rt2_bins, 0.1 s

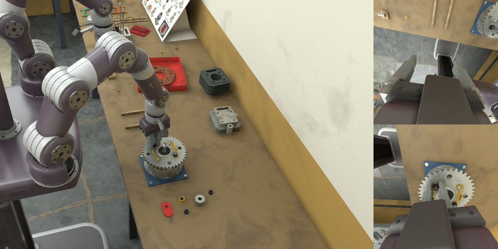R 401 -22 109, -1 0 -100, 97 24 -1, 18. L 285 221 311, 1 1 -100, -1 -100 -1, 94. Base. Camera 88 -1007 1199, 29 66 -69, 94 -32 9

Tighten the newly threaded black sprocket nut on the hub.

0 128 128 128 128 128 128 206 128 128 128 128 128 128 0 128 128 128
